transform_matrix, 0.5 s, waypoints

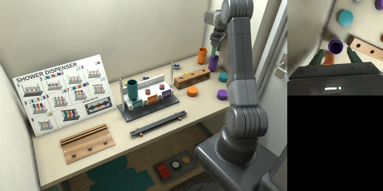R 575 -401 135, 0 0 -100, -38 92 0, 74. Base. Camera -230 614 907, 63 -39 -67, -54 -84 -3
matrix: -0.925 -0.380 -0.004 0.575 -0.380 0.925 0.002 -0.401 0.003 0.003 -1.000 0.135; gripper: 0.074
base: 0.000 0.000 0.000

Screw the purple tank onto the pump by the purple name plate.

matrix: -0.924 -0.382 -0.003 0.575 -0.382 0.924 0.001 -0.399 0.003 0.002 -1.000 0.135
